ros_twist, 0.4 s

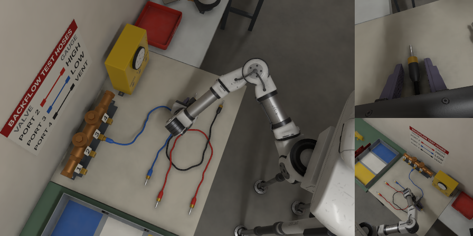R 705 -131 15, 3 -80 -60, -100 -4 1, 36. Camera 527 421 1279, 15 -33 -93, -89 -46 3

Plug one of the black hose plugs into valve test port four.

twist: {linear: {x: 0.000, y: 0.000, z: 0.000}, angular: {x: 0.00, y: 0.00, z: 0.00}}
gripper: {position: 0.002}
